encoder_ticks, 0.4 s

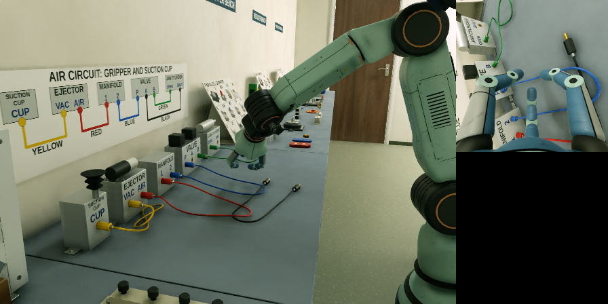R joints -6 -3 115 120 -52 114, 481 -121 77, 34 -63 -69, -20 67 -71, 33, tips 0 -25 147, 21 12 146, -21 12 146. Torso joints 21. Base. Camera 234 850 371, 28 -92 -26, -96 -29 0
1978,2012,3356,3408,1460,3351,33,0,-25,147,21,12,146,-21,12,146,21,0,0,2048

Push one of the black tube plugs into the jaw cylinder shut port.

1926,2097,3258,3518,1184,3482,33,0,-25,147,21,12,147,-21,11,146,21,0,0,2048
